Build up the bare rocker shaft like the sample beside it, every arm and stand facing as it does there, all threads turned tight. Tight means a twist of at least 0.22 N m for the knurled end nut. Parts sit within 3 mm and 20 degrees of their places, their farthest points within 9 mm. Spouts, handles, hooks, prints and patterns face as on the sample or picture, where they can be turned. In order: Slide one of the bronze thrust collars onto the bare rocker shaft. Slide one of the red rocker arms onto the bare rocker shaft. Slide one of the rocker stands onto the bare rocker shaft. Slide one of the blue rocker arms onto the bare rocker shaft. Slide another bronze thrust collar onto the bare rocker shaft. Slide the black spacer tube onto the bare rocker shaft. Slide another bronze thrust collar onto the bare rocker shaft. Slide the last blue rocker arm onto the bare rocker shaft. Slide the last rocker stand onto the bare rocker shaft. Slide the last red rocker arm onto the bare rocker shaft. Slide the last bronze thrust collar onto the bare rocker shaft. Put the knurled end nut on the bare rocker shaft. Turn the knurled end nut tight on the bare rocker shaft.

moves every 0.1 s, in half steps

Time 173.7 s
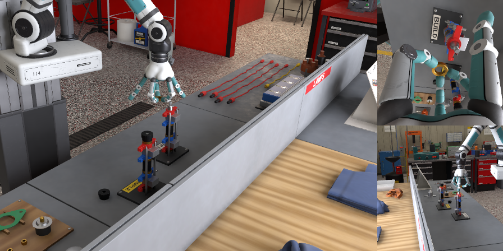C526 R481653610501600499521499402027t500479632i596469643m513517632r487517632l403469642e408520627

R566506523502518501500
R546512520502510501500
R529510513500504500500t500502499i504499497m499498499r502498498l497498498
Ri505498497l496498497
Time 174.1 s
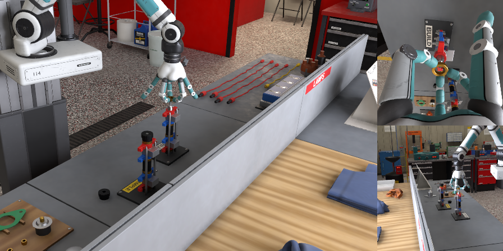C526 R489654614500600500514500401027t500478632i595469643m513517632r488517632l402469642e415524628

Ri506498496
R503502499l497499497
hold
R503506499
